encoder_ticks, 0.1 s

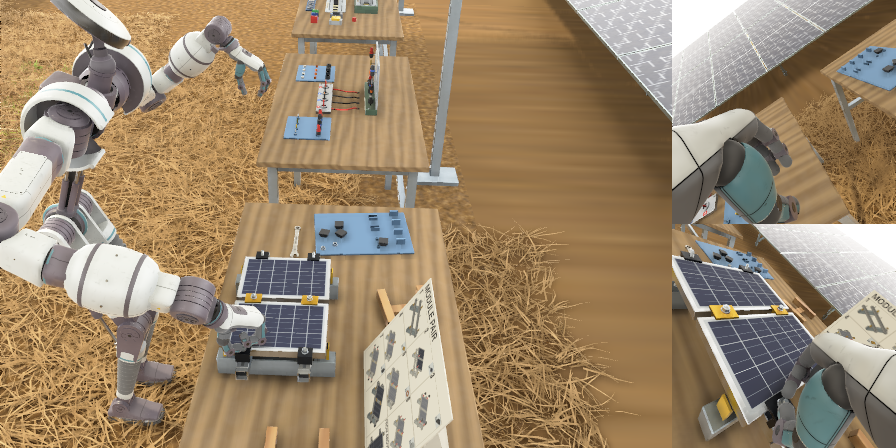R joints 88 92 -84 91 118 -46 -48, 579 -656 116, -1 0 -100, 85 53 -1, 0, tips 23 43 133, 27 71 136, 9 55 88. L joints 4 56 49 133 69 -97 14, 444 524 290, 0 0 -100, -100 0 0, 40, tips 21 -28 153, 33 -89 155, 9 -88 155. Torso joints 503. Base. Camera 807 -1739 1232, -1 83 -56, 100 3 2
3052,3092,1091,3080,3388,1525,1507,0,23,43,133,27,71,136,9,55,88,2090,2684,2604,3558,2835,950,2211,40,21,-28,153,33,-89,155,9,-88,155,503,0,0,2048

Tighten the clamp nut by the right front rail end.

3091,3122,1040,3149,3225,1616,1790,0,25,47,132,28,68,134,9,55,88,2090,2685,2603,3558,2834,950,2212,40,21,-28,153,33,-89,155,9,-88,155,503,0,0,2048
